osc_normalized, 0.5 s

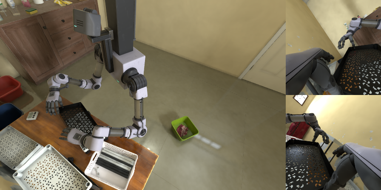R 502 -80 586, 19 53 -82, 37 74 56, 96, tips 14 -16 122, 26 106 124, 5 106 125, -16 106 122, -39 101 104. L 489 164 586, 25 -51 -82, -46 69 -56, 96, tips 14 14 122, 26 -105 124, 5 -106 125, -16 -106 122, -40 -102 103. Base. Camera 411 672 1426, -45 -46 -76, -78 63 8

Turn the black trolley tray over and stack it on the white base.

[-0.048, 0.075, -0.065, -0.016, 0.258, 0.002, -0.91, 0.000, 0.000, 0.000, 0.000, 0.000, 0.000, 0.000, 0.000, 0.000, 0.000, 0.000, 0.000, 0.000, 0.000, 0.000, -0.053, 0.083, -0.071, -0.005, 0.257, 0.006, -0.86, 0.008, -0.006, 0.001, 0.000, 0.000, 0.000, 0.000, 0.000, 0.000, 0.000, 0.000, 0.000, 0.000, 0.000, 0.000, 0.000, 0.000, 0.000]
